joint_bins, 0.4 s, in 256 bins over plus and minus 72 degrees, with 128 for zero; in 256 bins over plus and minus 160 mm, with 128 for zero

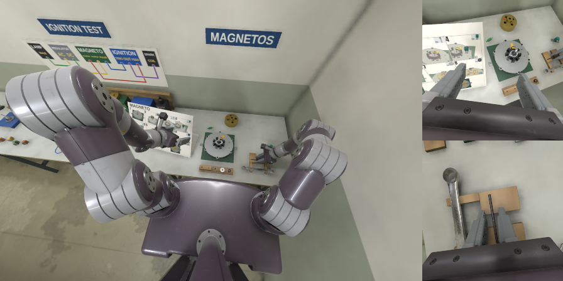R joints 28 53 50 64 44 36 21, 390 -259 824, 0 46 -89, 100 0 0, 22. L joints 28 -8 34 141 111 37 17, 348 200 1115, 60 -31 -73, -46 -89 0, 94. Torso joints 828. Base. Camera 8 7 1687, 49 6 -87, 11 -99 0

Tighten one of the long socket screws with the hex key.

128 128 128 128 128 128 128 1 128 128 128 128 128 128 128 255 128 128 128 128
